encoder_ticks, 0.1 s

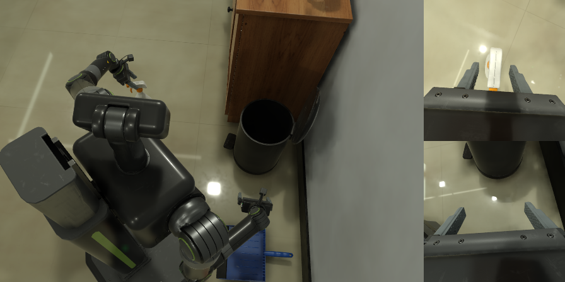R joints -9 2 94 35 -59 127, 430 -165 259, 47 44 -76, 65 -75 -4, 110. L joints 2 52 41 -88 57 -83, 383 647 277, 42 -22 -88, -46 -89 0, 56. Torso joints 311. Camera -46 -358 1649, 33 33 -89, 76 -65 4
1948,2071,3115,2444,1376,3497,110,2074,2640,2519,1051,2697,1100,56,311

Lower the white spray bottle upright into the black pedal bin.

1948,2071,3115,2445,1376,3496,110,2111,2615,2462,1033,2689,1069,48,311
